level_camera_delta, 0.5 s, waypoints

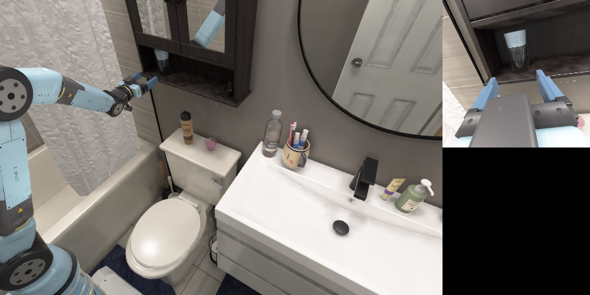R -335 537 989, 45 0 89, 89 0 -45, 84. Camera 566, 0 70 71, 100 0 0

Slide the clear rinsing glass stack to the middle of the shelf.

R537488548
